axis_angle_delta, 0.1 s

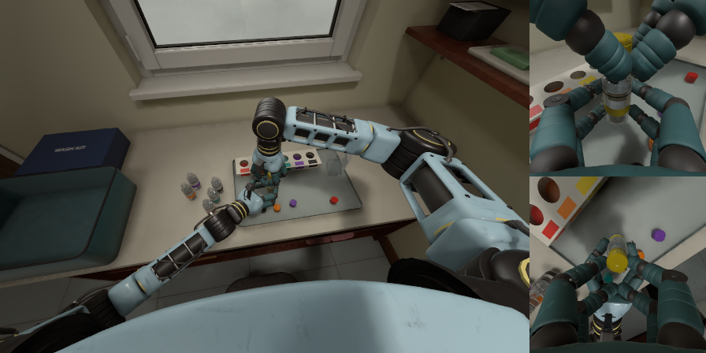R 423 -65 140, -1 0 -100, -65 -76 1, 19, tips 19 -18 131, 19 17 131, -19 6 127, -19 -6 127. L 434 -75 71, 62 -74 -25, -76 -64 1, 25, tips 18 20 130, 19 -21 131, -19 -21 130, -19 21 131. Base. Head -8 56. Camera 124 -10 603, 55 -8 -83, -14 -99 0

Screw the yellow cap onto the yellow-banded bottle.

right position: 0.0 0.0 -0.7; gripper: 0.4; thumb: 0.0 1.0 -0.3; index: 0.0 -1.8 -0.7; middle: 0.0 -0.4 -0.2; ring: 0.0 0.4 -0.2
left position: 0.0 0.0 0.0; gripper: 1.1; thumb: 0.0 -1.6 -0.6; index: 0.0 2.5 -1.1; middle: 0.0 2.5 -1.0; ring: 0.0 -2.5 -1.0
base: 0.0 0.0 0.0
